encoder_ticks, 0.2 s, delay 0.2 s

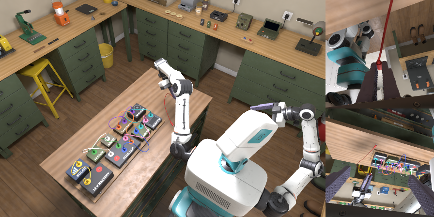R joints 85 20 -33 95 111 -96 -17, 381 21 381, -15 78 -61, -98 -19 0, 128. L joints 143 20 127 71 33 115 19, 346 433 269, -15 -69 -71, 98 -22 0, 11. Torso joints 360. Base. Camera -478 -1 1325, 52 36 -77, 58 -82 1
3013,2273,1670,3124,3314,951,1859,128,3676,2279,3497,2851,2424,3358,2265,11,360,0,0,2048

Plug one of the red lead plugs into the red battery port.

3014,2273,1670,3123,3314,950,1859,128,3820,2194,3324,2971,2554,3362,2483,0,359,0,0,2048
